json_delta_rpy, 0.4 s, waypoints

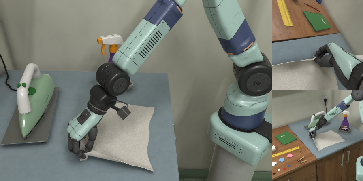R 228 534 16, 0 -2 -100, 16 99 -2, 0, tips 16 48 123, 24 61 124, 5 58 125, -10 40 61, -21 40 55. Camera -288 812 635, 60 -56 -57, -68 -73 0

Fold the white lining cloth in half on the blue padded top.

{"arm": {"position": {"x": -9.5, "y": -2.2, "z": 33.3}, "rotation": {"roll": -0.1, "pitch": 0.2, "yaw": -13.2}, "thumb": {"thumb_x": 2.4, "thumb_y": 19.7, "thumb_z": -10.0}, "index": {"index_x": -1.2, "index_y": -7.1, "index_z": -2.2}, "middle": {"middle_x": -0.1, "middle_y": -11.1, "middle_z": -4.9}, "ring": {"ring_x": 0.0, "ring_y": 0.9, "ring_z": -3.8}, "little": {"little_x": -0.2, "little_y": 0.7, "little_z": -2.6}}}
